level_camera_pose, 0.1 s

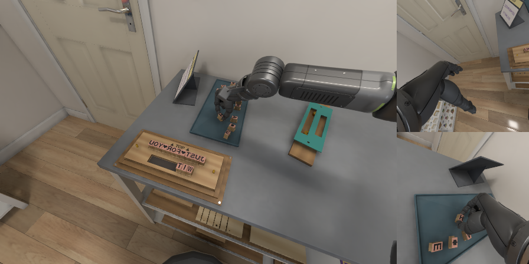R 102 376 417, 0 100 0, -49 0 87, 6, tips 15 32 124, 15 61 125, 6 44 71, -10 40 63, -21 39 57. L -381 128 113, 0 100 0, 20 0 -98, 96, tips 15 12 123, 21 -106 124, 4 -106 125, -13 -107 122, -28 -104 102. Base. Head -12 35. Camera 404, 4 75 66, 100 -5 0
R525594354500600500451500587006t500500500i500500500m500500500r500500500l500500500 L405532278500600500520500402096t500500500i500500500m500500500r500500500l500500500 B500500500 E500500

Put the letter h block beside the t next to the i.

R525590354500600500451500587000t501514496i502486495m500500498r500500498l501501498 E501499
